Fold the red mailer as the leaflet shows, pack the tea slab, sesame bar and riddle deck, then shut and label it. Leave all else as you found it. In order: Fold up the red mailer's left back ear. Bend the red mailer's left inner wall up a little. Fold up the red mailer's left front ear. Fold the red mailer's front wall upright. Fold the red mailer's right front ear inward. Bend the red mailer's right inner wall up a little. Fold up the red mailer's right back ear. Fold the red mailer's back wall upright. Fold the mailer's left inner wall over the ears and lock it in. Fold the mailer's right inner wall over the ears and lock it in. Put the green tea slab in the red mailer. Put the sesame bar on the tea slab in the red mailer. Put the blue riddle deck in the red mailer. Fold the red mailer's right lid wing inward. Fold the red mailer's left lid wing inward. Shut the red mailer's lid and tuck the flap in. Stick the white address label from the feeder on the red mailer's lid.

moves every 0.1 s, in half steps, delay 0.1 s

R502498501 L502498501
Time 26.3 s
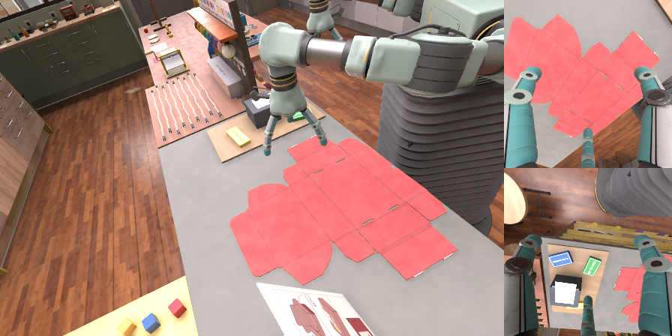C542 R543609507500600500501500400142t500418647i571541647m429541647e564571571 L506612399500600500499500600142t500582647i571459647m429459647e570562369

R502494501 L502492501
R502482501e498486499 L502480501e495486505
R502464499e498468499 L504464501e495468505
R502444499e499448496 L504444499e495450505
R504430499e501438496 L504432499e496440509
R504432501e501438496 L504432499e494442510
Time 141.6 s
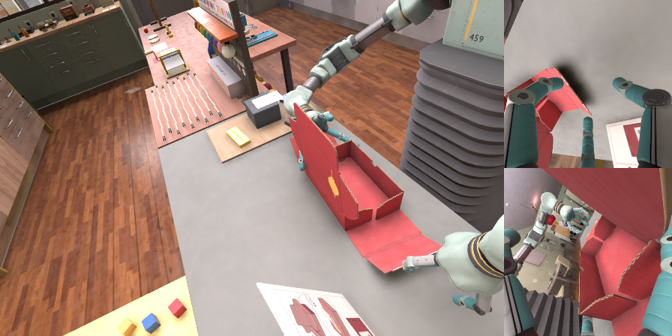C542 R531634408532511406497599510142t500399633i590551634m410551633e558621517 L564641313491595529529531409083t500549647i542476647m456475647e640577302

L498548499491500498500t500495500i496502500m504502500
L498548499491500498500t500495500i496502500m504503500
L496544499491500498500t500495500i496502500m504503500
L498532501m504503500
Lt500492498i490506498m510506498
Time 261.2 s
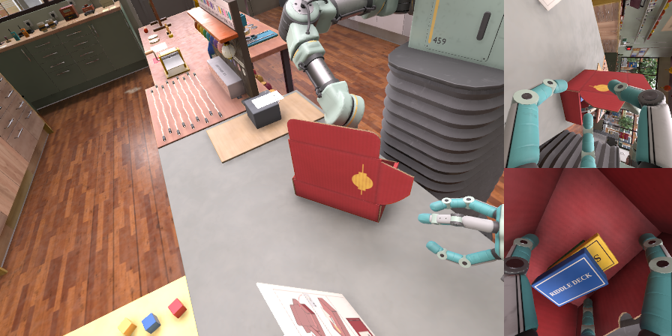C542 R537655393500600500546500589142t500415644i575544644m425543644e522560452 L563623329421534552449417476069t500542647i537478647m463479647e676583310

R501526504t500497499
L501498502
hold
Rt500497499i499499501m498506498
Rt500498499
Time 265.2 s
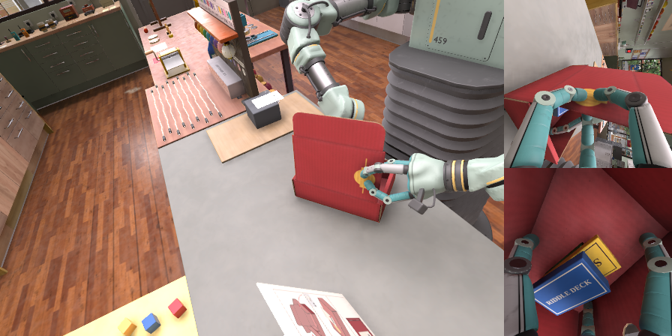C542 R537657393499600498546502589142t500416645i576544644m424544643e522562452 L544624364418534546454414480021t500521644i516495642m485491642e649576308

L492498502t500517503i472514484m527516484
Rt500495497 L492498500t500508500i471515482m528517482
Rm505502501 L492496502t500495498i478509487m519511488
Lt500492497i480505488m517509489
L494494502t500497498i482503490m514507491
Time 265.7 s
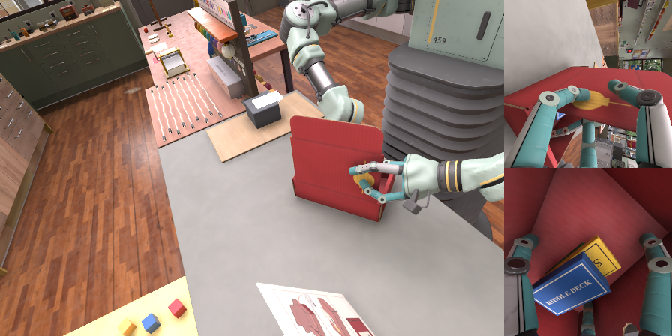C542 R537657393499600499546501589142t500415644i576544644m424544644e522562452 L542625364418534546453414480024t500541648i511501640m492497639e647576308

L492494502t500495498i478505486m518510487
L492494500t500499500i480503488m515508489
Rt500496499 L492494500t500495499i477505485m519510486
Rm506502502 L492494500t500499500i478503487m517509488
L490494501t500495499i475505483m520511484
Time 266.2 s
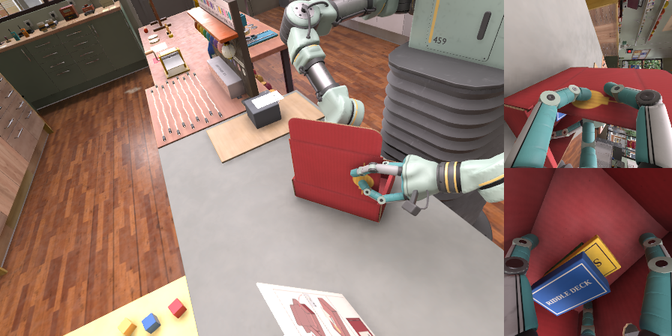C542 R537657393499600499546501589142t500415644i576543644m424544643e522562452 L542624364418534546453414480020t500535646i511503640m493497639e647576308

Rt500497499 Lt500496499i474505482m521511483
L490492503t500496499i474505482
Lt500497499i473505481m522511482
Lt500496499i473505480m523511481
Ri493497502m507501502 Li472506479m523512480
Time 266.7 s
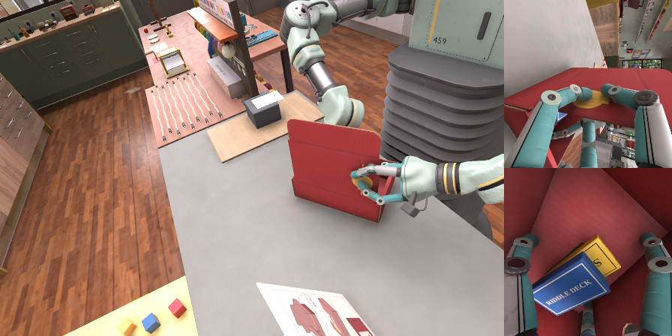C542 R537657393499600499547501588142t500415645i576543644m424544643e522562452 L541625364418534546453414480016t500530645i510505639m493498639e647576308

Lt500496499m524512480
Li472505479
R506514507t500503501m508497503 L496492501
R506502507t500516506i478488508m523488508 L498496501
R506488507t500531507i459477508m542477508 L500498500
R504476505t500543506i445468504m556469504 L500496500
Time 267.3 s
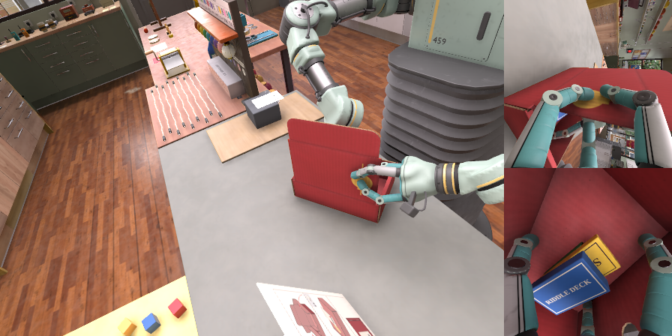C542 R537657393500600499546501589142t500418646i571541645m428541645e522562452 L541625364418534546453414480016t500529644i509507638m493499639e647576308

R506456507502500499500t500541502i448470499m553470499 Li473503480
R508426508500506500500t500522499i470482496m532482496
R517384508500510500500t500505499i492495498m508496498
R521358509500514500500t500488499i519511502m484507501 Li474501481
R522348511500512500500t500491497i525515500m478509498e517398524
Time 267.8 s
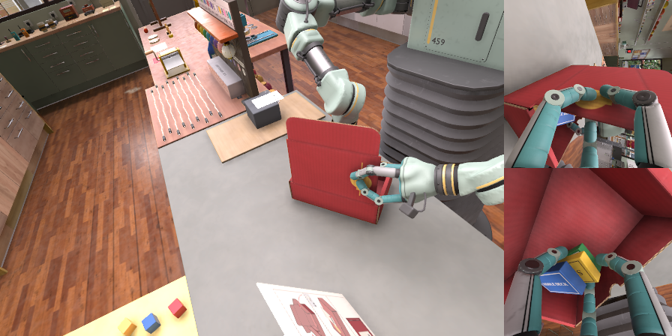C542 R538646393500600500548500588046t500456651i519511648m478516649e522554454 L540625363418534546453414480016t500529644i509510637m493501639e647577308

R520346511500510500500t500481496i533519498m468517497
R516346514t500500497i512507497m488506497 Li474500482
R512346515t500495498i510506498m490506498
R512346515t500496499i506503499m494503499
R511346516t500488499i511506499m489506499
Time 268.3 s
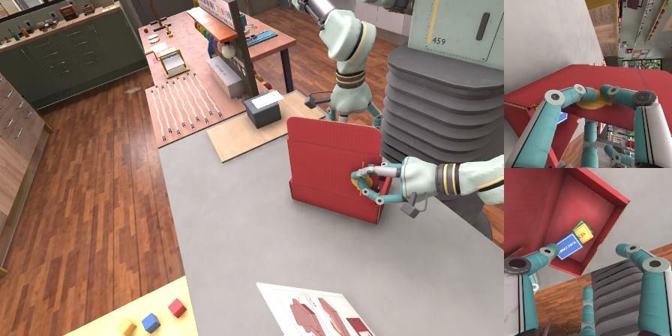C542 R541616395500600500553500585094t500444647i548527647m452528647e526533460 L541625363418534546453414480016t500529644i509510637m493501639e647576308

R506348507498500501500t500494500i506503500m494503500
R495354489497500503500
R478370458491500506500t500503500i498499500m502499500
R459396426486500510500
R442422402480500512500t500505500i496498500m504498500
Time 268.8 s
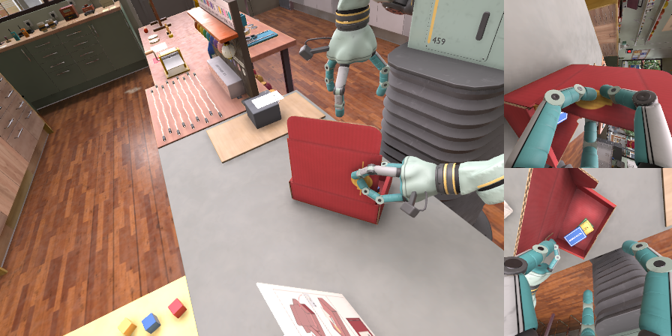C542 R540584393498600497553504585111t500437647i555532647m445532647e534517465 L541625363418534546453414480016t500529644i509510637m493501639e647577308

R432442388477500515500t500501500i499500500m501499500
R430468386479500514500t500510501i487493501m513492501
R433500392481500513500t500501500i498499500m503498500
R448520415486500510500t500502500i495497500m505497500
R467522449t500515499i480488497m520489497
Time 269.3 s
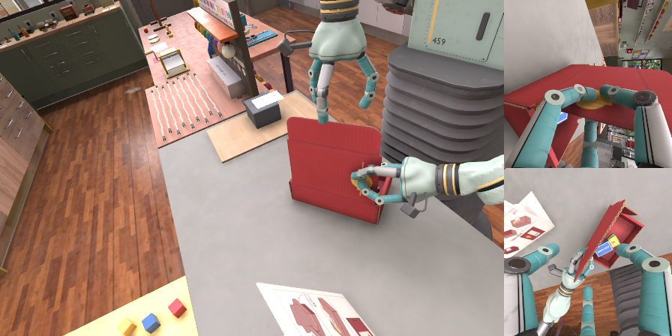C542 R527576370490598484552519583096t500443647i548528647m452527647e539518452 L541625363418534546453414480016t500529644i508510637m493501639e647576308

Rt500500499i502501500m498502500
Rt500496500
Rt500491500i512507500
hold
hold
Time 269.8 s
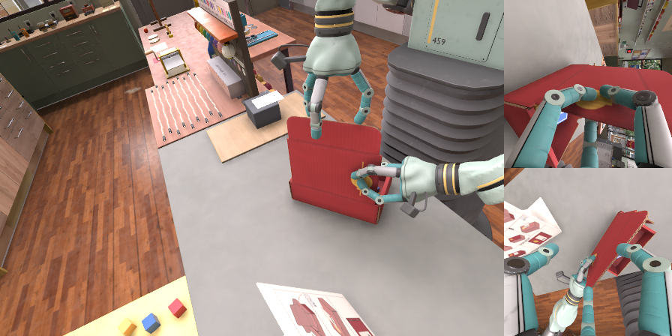C542 R524578365488597481552522583098t500443647i549528647m451528647e540522447 L541625363418534546453414480016t500529644i509510637m493501639e647576308

hold
hold
R504498505
L504496505
hold
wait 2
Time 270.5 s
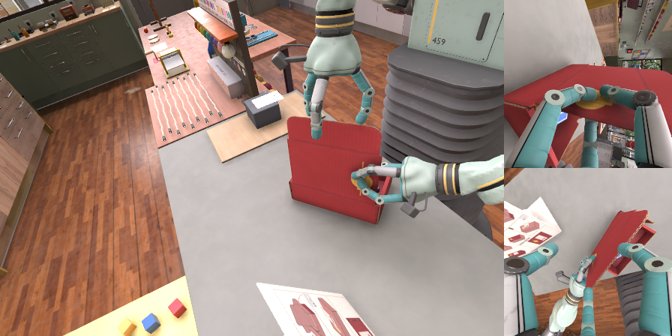C542 R524579365488597481552522583099t500442647i550529647m450529647e540522447 L541625363418534546453414480016t500529644i508510637m493501639e647576308

R501498504
R502500506
R506512513500496500500
R509524518500492500500
R509526518
R506522515
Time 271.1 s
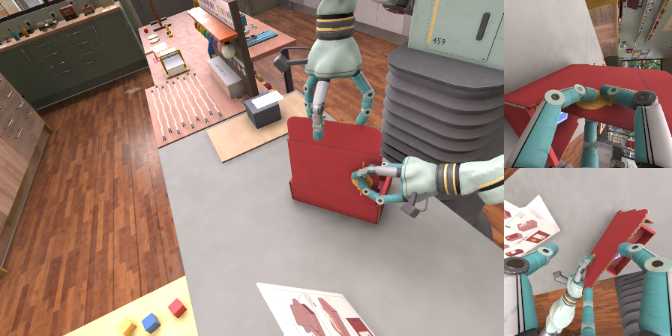C542 R525581367488598481550522584099t500442647i550529647m450529647e539522448 L541625363418534546453414480016t500529644i509510637m493501639e647576308

R509518518
R516518527502500499500
R520520534504500499500 Lt500483491i462507475m535518473
R520524536m500501500 Lt500482490i458510472m539520470
R518528535504498499500 L499494502t500485492i458509471m539522467
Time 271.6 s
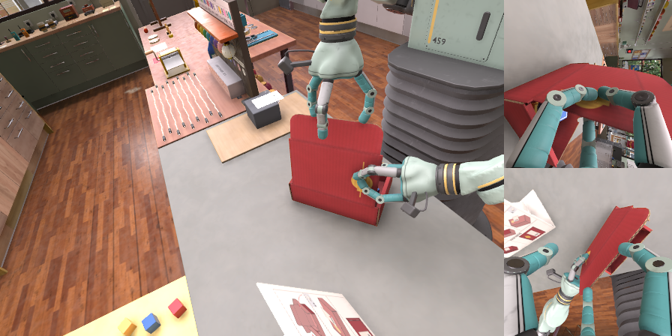C542 R528583371490598482549521585100t500442647i551529646m451529646e536523452 L541625364418534546453414480012t500523642i506513638m495498642e647577308

R517530533504498499500 Li460506467m539523460
R517534531504500499500i497498501m497501500 Li459505463m538523456
R518534528504500499500i496498501 Lt500485492i458504463m536524456
R516536527504500499500i496497501m496500501 Li458502463
R515538523503500497500i496496501m496498501 Li460504465m532523461
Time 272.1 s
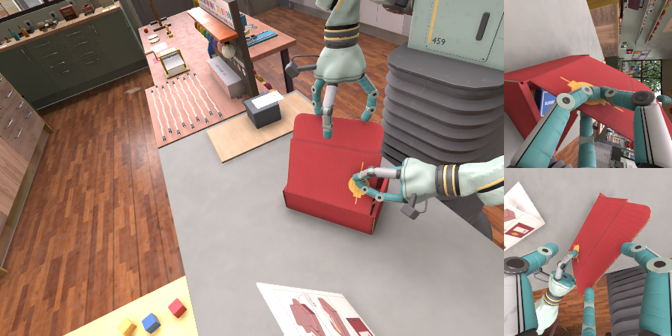C542 R530588377491598485549517585101t500442647i552532646m452531646e534523456 L541625363418534546453414479014t500525643i505517641m502497644e648577308

R512544520i496495501
R508544514504500499500i498497500m497496501
R505534511504500499500 Li462503466
R504522505504500499500i500502500m500499500
R503510503m501500500
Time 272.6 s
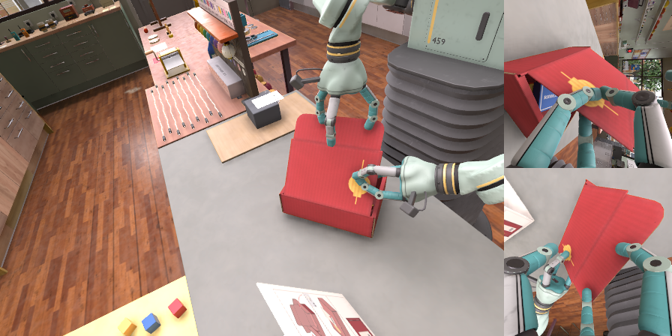C542 R532596380493599488549514586099t500442647i549526647m447528647e532526457 L541625364418534546453414480017t500526643i503517640m505496644e647576308

Ri501503500m502501500 Lm530524461
Ri501504500m502501500 Lt500487494i466501472m527523467
R501498504 L501496504500500500500t500494497i471498480m522520475
Ri501505500 Lt500501499i477494488m516517483
Lt500508501i484489495m510513490
Ri502505500 Lt500514503i492485502m502508497
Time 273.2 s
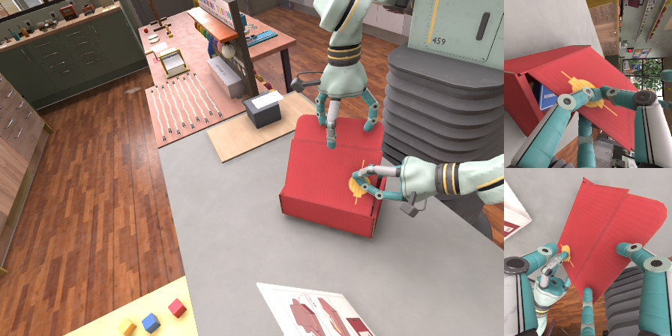C542 R533597380493599489549513586099t500442647i549527647m449529647e531526456 L541625364419534547453414481018t500528643i502517640m504496644e647576308

Lt500516503i498482505m499506499
Lt500501500i488490497m512514489
Ri502503500 Lt500480493i475500481m527523472
Lt500467487i467507467m535529456
Lt500475490i471504472
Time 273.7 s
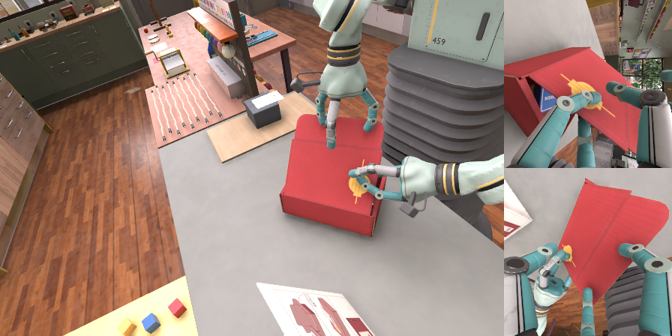C542 R533597380493599489549513586100t500442647i550530647m449529647e531527456 L541625364419534547453414481024t500539645i498513640m501492646e647576308

Lt500486494i482498488m532526461
Ri500499500 Lt500488496i502492513m525524467
Ri499498500 Lt500484493i515490524m521524470
R501502502502500499500i499497500 Lt500483492i513493518m518525473
R500510500503500497500 L502498506499498502500t500483492i502499502m517527471
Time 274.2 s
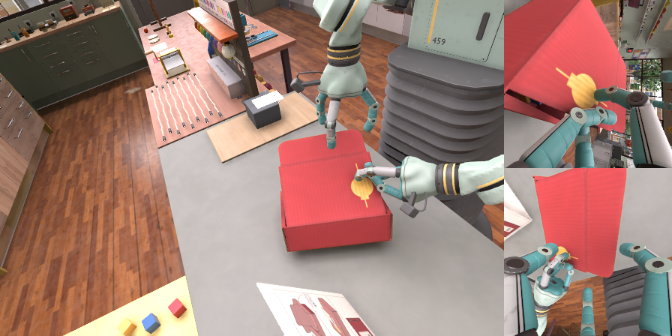C542 R533597380493599489549513586101t500442647i551531647m449529647e531527456 L541625364418534547453414480029t500518640i474519623m516495639e647576308

R499520496507500494500 Li494502490m515529471
R495528491511500493500 Lt500487494i490500487m519527466
R490530486514500492500 Lt500489495i494497495m518526469
R489528482516500491500m500501500 Lt500492497i503493507m514523475
R489520484512500492500t500501500i498499500m501500500 Lt500495499i510491516m508520484
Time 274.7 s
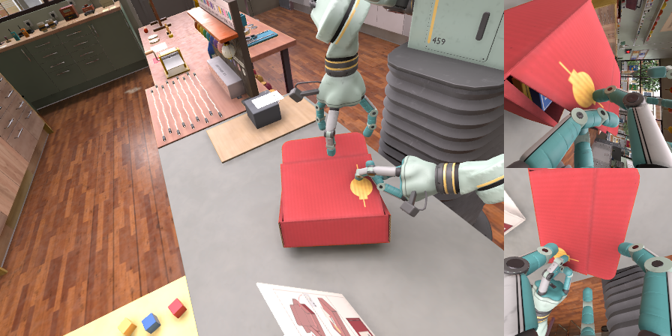C542 R532602378497600494550507586100t500442647i551529647m449529647e532530452 L541625364417533546454413480033t500517640i470521616m520496637e648577308

R495510491509500494500t500511499i485492499m515492499 Lt500499501i513489518m504518489
Rt500503500i497498500m503499500 Lt500503502i515488519m500515494
Rt500502500i497499500m503498500 Lt500506503i517486519m496513498
R502498506502500499500t500499500i501500500m500500499 Lt500510504i519484521m491510502
Rt500502500i498499500m503498500 Lt500510504i518484519m490510503
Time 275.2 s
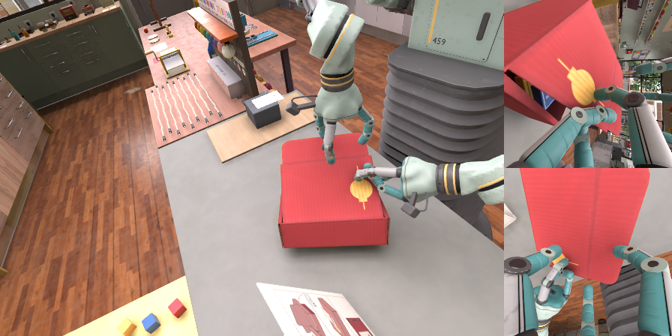C542 R531604376501600501550499587088t500447646i544525647m455526647e534533446 L541625364418534546453414480031t500520642i475520624m518495638e647576308

R502500506t500504500i496498500m504498500 Lt500506502i513487514m495512500
R503500503502500499500t500505500i496498500m503498500 Lt500501500i508489509m499514496
Rt500505500i496498500m504498500 Lt500498499i504490506m502515494
R504498505t500505500i497498500 Lt500497498i503491504m504516492
R502498506501500498500t500506500i492495499m508495499 Lt500497498i502492504m505516492
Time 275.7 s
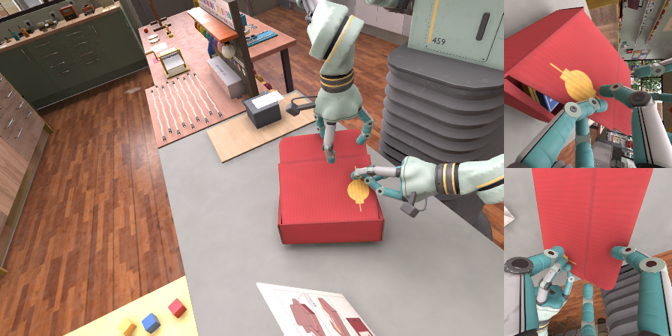C542 R531605376501600502550498587078t500452646i540523647m460523647e534533445 L541625364418534546453414480024t500527645i485516634m509492644e647576308

Rt500516497i479488495m521488495 Lt500497499i502492504m506517491
Rt500501500i500501500m499500500 Lt500497499i501492504m507517490
R501498504500500500500i506504501m494504501 Lt500497499m508517489
Rm489506502 Li500492504m509517489
L501496504t500498499i499492503m510518488
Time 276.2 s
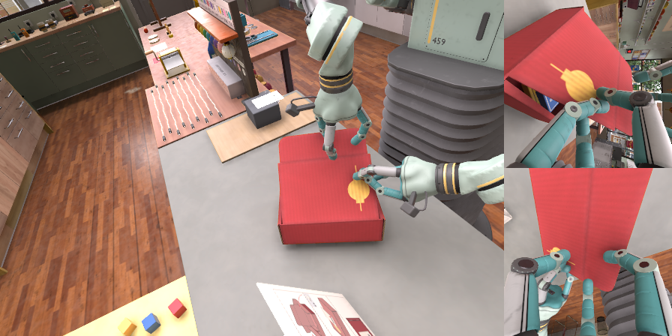C542 R531605377502600503550496587056t500461646i530517645m470517645e534534445 L541625364418534546453414480022t500523643i484517632m509493644e647576308

Ri504502500 L501496504500500500500t500498499i499492502m511518487
Ri504502500 Lt500497499i498493502m512518486
Ri504502501 L501494502i498493502m512519485
R503500503 Lt500497499i497493501m513519484
Ri503502501 Lt500501505i530475517m479497503
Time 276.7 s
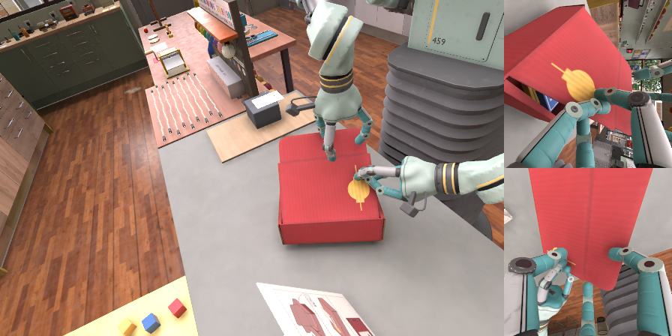C542 R531605377502600503550496587071t500457646i537521646m462522646e534533445 L541625364418534546453414480020t500519641i484518630m510495643e647576308

Lt500491504i536470518m475496503
Lt500490504i542466519m473497504
Ri501502500 L502498506498500501500t500491500i535471511m482502500
Ri499500500 L502498506t500497499i525476507m491505499
Li517480505m496509498
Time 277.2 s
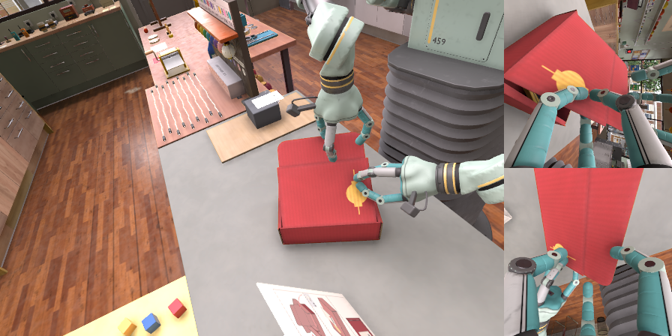C542 R531605377502600503550496587073t500457646i540523647m462522646e534534445 L541624363418534546453414480016t500510646i516497645m483486648e647576308

Lt500502501i511483505m501511498
Lt500502501i507484505m504513498
Li505485506m506514498
Li503485505m508515496
Li499482505m510516496
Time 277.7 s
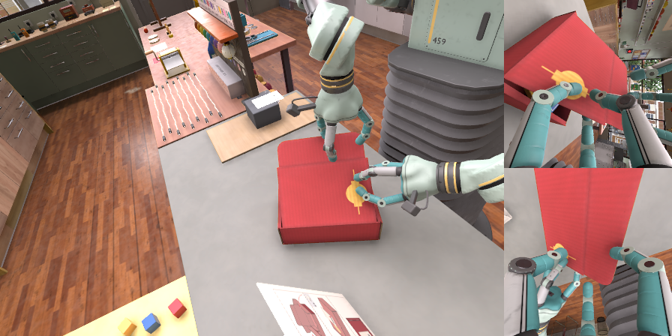C542 R531605377502600503550497587072t500457646i539523647m462522646e534534445 L541624363418534545454413481023t500512647i522494647m479487649e647575308

Ri499499499 Li498482504m511516494
Li496481503m513516493
Li494481503m516517492
Li493480502m518517491
R491486519496496501500t500502500i497499500m503499500 Li491480501m520517489
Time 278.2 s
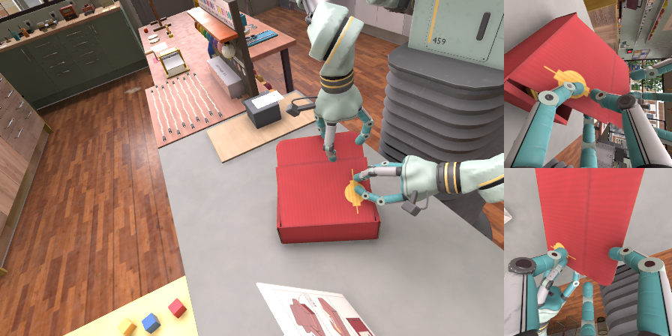C542 R531605377502600503550496587071t500457646i538521646m462522646e534534445 L541624363417534545454413481021t500512647i521497649m479490650e647575308

R471468547490490503500t500508499i490495499m510495499 Li490479500m521517488
R447464581483480505500t500517496i480489495m520488494 Li488479500m523518487
R428478609477470506500t500526492i469483488m531482487 Li486479499m525518485
R416500624471464508500t500497502i504503502m496502502 Li485479498m526518484
R413514631470460510500t500488504i514508505m486508505 Li484478497m526517483
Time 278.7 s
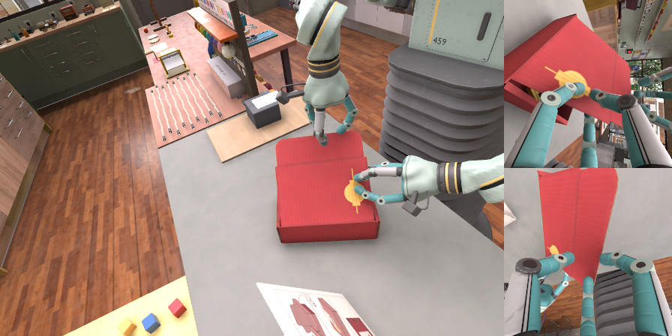C542 R524601386500600496542504591031t500473643i519511642m481511641e528530458 L541624363417534545455413481018t500512647i519498649m481492650e647575308

R417536616466460511500t500487505i517510507m483510507 Li483477497m527517482
R427566588462462512500i507504502 Li482477496m528517481
R441600549459468511500t500502500i500499500m500500501 Li481476496m529517481
R458624507461476509500i499499500m501499500 Li479476495m529517480
R475630476465482507500t500504499i496497499m504498499 Li479475496m528518480
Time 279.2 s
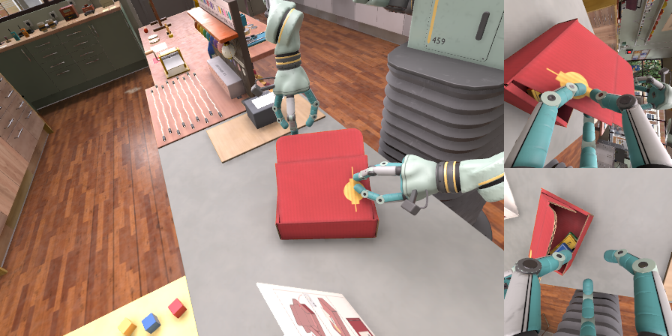C542 R508610405497596471516529594056t500464647i531518647m469518647e517541492 L541624363417534545455413482015t500512647i517499648m485492648e647575308

R487624454472488505500t500512496i485492495m514492495 Li478474495m528518479
R491606444480494503500t500502499i497498499m503498499 Li477473494
R494586439t500511497i486492495m514492495 Lm529518478
R497570445494498502500t500499502i502501502m498501502 Li476472493
R500560454t500504500i494497499m506497499e500538446 Li476471493m529518477
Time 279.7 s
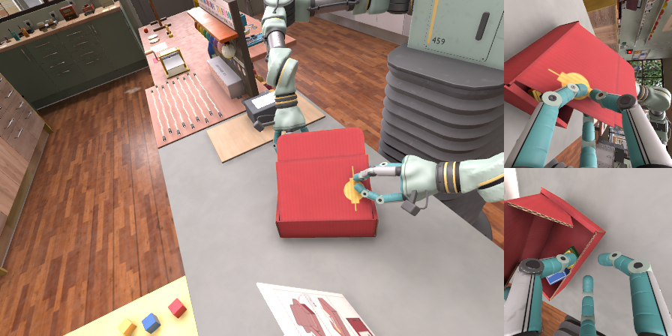C542 R504634397497589454507546588036t500472645i522512644m478513644e512561492 L541624363417534545454413481013t500512646i516500647m486493648e647575308

R500554469t500512496i485492494m515492494e501538456 Li475471493m529518477
R499550480t500500501i501501501m499501501e501536466 Lm529518477
R500540485t500509497i490493496m510494496e501532475
R502526491t500494503i511504505m489505505e501522481 Li474471493m529517476
Rt500496502i512503505m489505505
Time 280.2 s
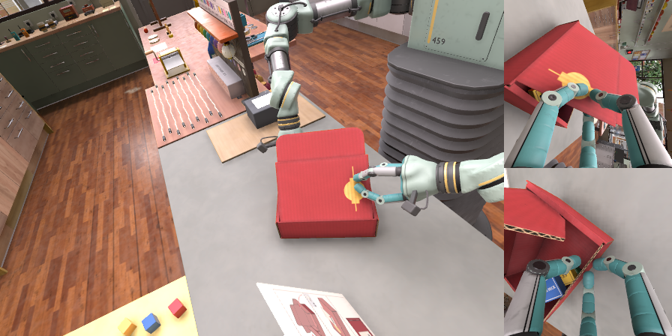C542 R503645390497588453506547588020t500479644i513510643m486509643e512568484 L541624363417534545454413481012t500512646i517501647m488494647e647575308

Ri515505506m486506506 Lm529517476
Ri512502504 Li473471493
Rm499500500 Lm529517476
Rt500502501i499497500m505497499 Lt500501500i474471493m528517476
Rt500506498i489493495m512494495
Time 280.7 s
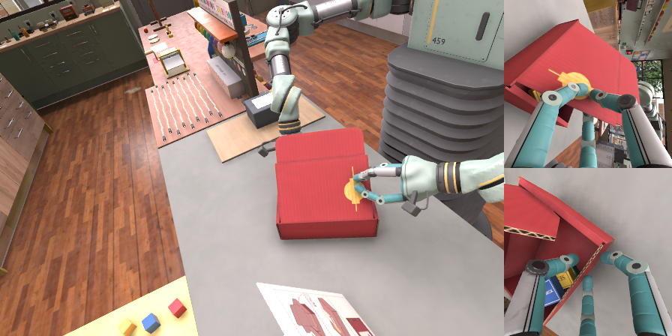C542 R503647389497588453506547588040t500476646i526515648m475514648e512569482 L541624363417534544454413481012t500512646i517502647m489494647e647575308

R501496504500502500500t500514494i477486489m521488490 Lt500503500i475470493m527516477
Rt500523488i466480479m530482480 Lt500502500i476470493m526516477
R503494503t500522488i470481478m528482479 Lt500503500i477469493m525515478
R503494503498502501500t500521487i476484480m523485480 Lm524515479
Rt500523484i476484478m524484478 Lt500502500i478468494m522514480
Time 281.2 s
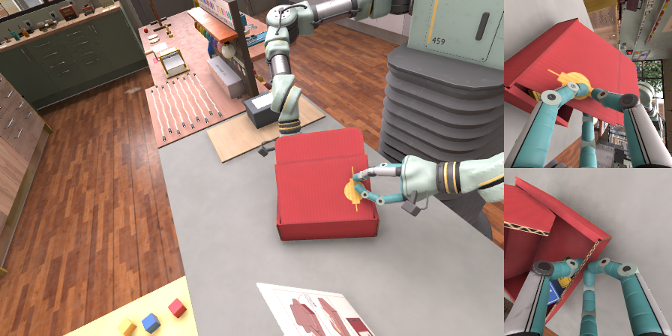C542 R503647390497589454507546588003t500487642i506505640m494505639e512569483 L541624363417534544454413481014t500515647i517502646m489494646e647575308

R503494503498502501500t500525484i475484477m525484478 Li479468494m520513481
R503494503 Lt500502500i480467495m519512482
R504494505498502501500i475483477 Lt500502500i481466495m518512483
Rt500525483i474483476m525483477 Lt500503500i483466496m516511485
R502494506 Li484465497m515511486
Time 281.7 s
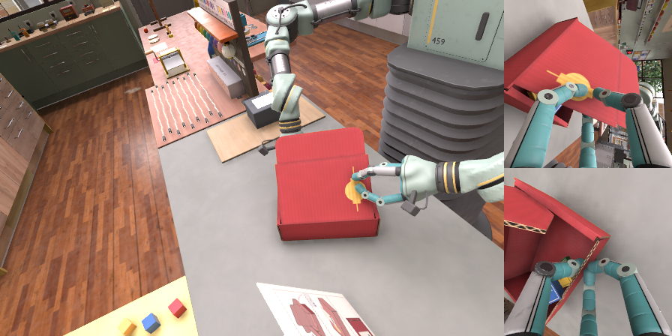C542 R504646390496589454508547588001t500488643i505505640m496505640e512569483 L541624363417534545454413481016t500518647i517501644m489493644e647575308

R504496505498502501500t500526482i473483475m526483476 Lt500504500i487464498m512510488
R509496510498506501500 L508500506i488464499m512510489
R515496517498508501500 L511496503t500503500i491463499m510510490
R521494523498512501500 L513492501503502497500i494465501m511511490
R526496528498514501500m526483475 L514490498i496464501m510513491
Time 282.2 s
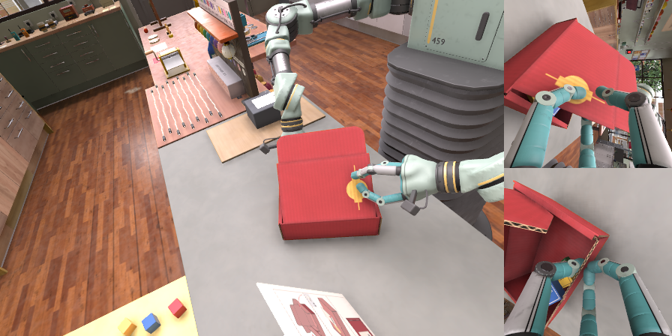C542 R505646391495588454510547588001t500488643i505505641m495505640e512568484 L541624363417534545454413481022t500523647i515496643m485488644e647575308

R531498531498516501500 L514490498505504496500i497463501m510514492
R534498532498518501500 L512490499i499464501m510515492
R538496533498518501500i473483474 L508490500505504495500i501465501
R540496535498520501500 L504490499i502466501m510516492
R543496536498520501500 L500490500505502495500i503467501m510517493
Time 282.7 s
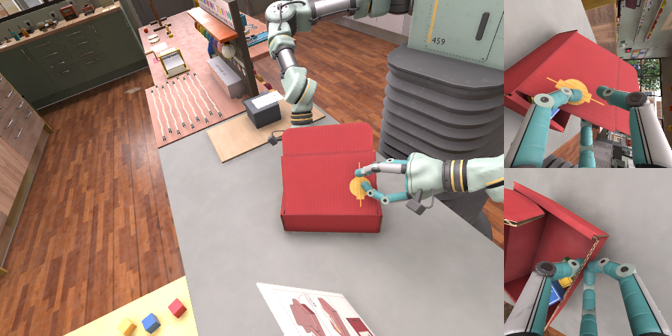C542 R510646397489588454519547586001t500488643i505505641m496505640e512567489 L543621362418533547454413481027t500523647i514488644m482486645e651575308

R545496535498520499500 L499490502t500499499i503485502m503510497
R547494535498520499500e500504516 L497490505505502495500t500495498i498502499m503507498
R549494534498520499500e501502510 L495490505t500490496i491510495m508509496
R546494533498520501500 L493490506503502497500t500484493i481516489m517513491
R547496535498520501500 L491490506503502497500t500485493i479514487m520512489
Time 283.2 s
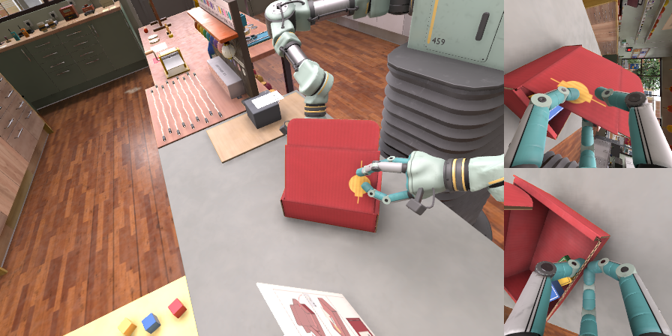C542 R518646404483588456532547583001t500489643i505505641m495505640e512568493 L542619361419534548452415480023t500518645i517488645m483489644e651573308

R544498532498520501500 L491490506t500488493i480510487m520511487
R542498532500518500500 L490492509t500491494i482506488m519511486
R538498527500516500500 L491490506502502499500t500489494i480506487m520512485
R536496525498516501500 L491492506t500486491i477508483m523513481
R531496523498514501500 L495494505t500484489i475509479m526515478
